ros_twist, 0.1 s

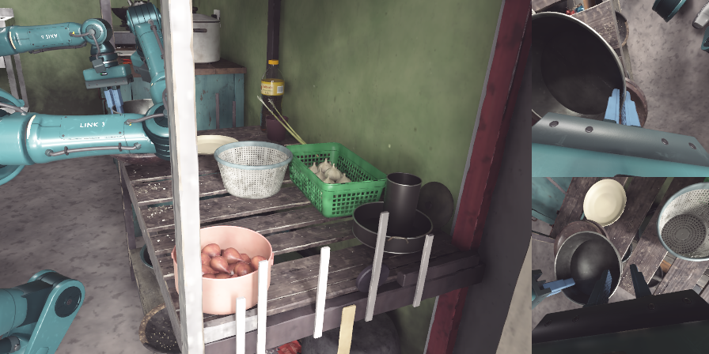R 470 -310 238, 46 10 -88, -6 -99 -15, 34. L 480 -145 178, 5 -14 -99, -32 94 -14, 6. Camera -415 -915 462, 86 33 -38, 36 -93 3

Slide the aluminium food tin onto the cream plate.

right_twist: {linear: {x: 0.073, y: 0.017, z: -0.145}, angular: {x: 0.00, y: 0.00, z: 0.00}}
right_gripper: {position: 0.032}
left_twist: {linear: {x: 0.000, y: 0.000, z: 0.000}, angular: {x: 0.00, y: 0.00, z: 0.00}}
left_gripper: {position: 0.000}
